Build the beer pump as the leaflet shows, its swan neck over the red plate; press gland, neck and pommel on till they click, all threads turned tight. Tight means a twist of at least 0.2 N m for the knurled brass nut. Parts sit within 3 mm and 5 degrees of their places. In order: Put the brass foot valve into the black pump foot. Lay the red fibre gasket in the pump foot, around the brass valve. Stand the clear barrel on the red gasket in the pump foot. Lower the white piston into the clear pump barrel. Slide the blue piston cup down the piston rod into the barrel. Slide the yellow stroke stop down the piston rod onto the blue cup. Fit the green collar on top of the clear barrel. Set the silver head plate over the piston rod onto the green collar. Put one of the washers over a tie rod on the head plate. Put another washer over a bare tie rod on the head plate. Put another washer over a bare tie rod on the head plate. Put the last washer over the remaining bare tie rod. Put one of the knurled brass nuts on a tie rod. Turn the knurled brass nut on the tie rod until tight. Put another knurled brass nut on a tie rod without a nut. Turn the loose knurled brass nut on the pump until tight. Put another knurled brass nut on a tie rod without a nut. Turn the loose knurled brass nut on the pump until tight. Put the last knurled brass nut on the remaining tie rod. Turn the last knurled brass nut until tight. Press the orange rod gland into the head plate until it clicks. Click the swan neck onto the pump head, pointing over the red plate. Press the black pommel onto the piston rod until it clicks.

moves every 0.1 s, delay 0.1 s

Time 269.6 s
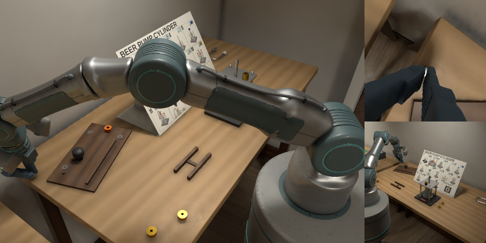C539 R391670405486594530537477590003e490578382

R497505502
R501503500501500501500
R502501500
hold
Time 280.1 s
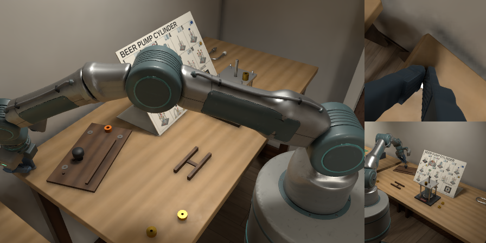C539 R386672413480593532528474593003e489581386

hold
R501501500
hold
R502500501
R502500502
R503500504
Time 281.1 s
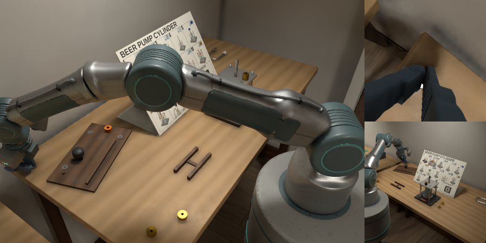C539 R386672414480593532528474593003e489581387

R504500505
R504501505
R503501505
R503500505
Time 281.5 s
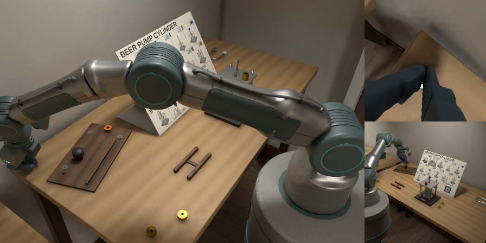C539 R387672416480593532528474593003e490580388

R503500505
R503501504
hold
hold
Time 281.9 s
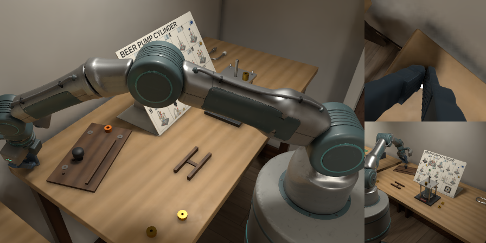C539 R388672417480593532528474593003e490580389

hold
R502496500
R503493501499500500500
R508490499496500498500
R514489498494499496500
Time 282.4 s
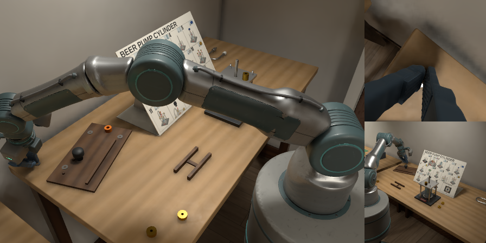C539 R389670417482594530527476593003e490578389

R517489497492498495500
R516492497492499495500
R511494498495500497500
hold
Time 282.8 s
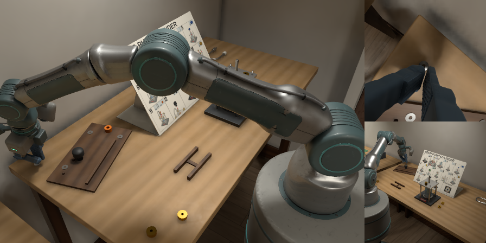C539 R394667416487597520525483595003e492574392

hold
hold
R503498499498508502500
R505497498496518504500
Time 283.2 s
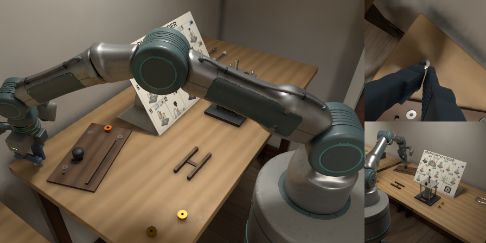C539 R395667416487597520529485595003e493574392

R506496497494529506500
R506495496492536507500
R506495496491539508500
R506495496491540508500
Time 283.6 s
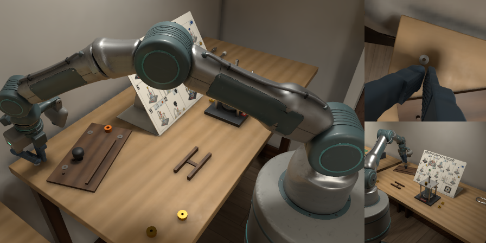C539 R396666415486598515570499571003e494570392

R505497497490540507500
R503497498490541506500
R503499499490541506500
R502499499490541506500
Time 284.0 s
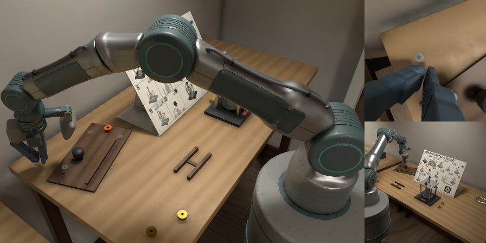C539 R397666413484598510597514519003e496568393

R501499500490541505500
R500499501489541504500
R498500501489540504500
R497500502489540503500
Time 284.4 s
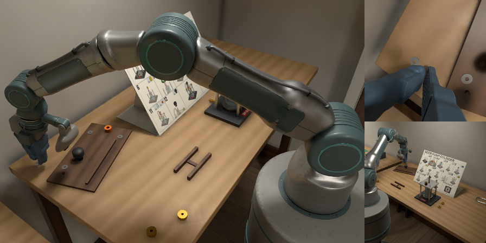C539 R397666414482598505589518459003e496568395

R497500502489541503500
R496500503489541502500
R495499504489541502500
R493499505488540502500
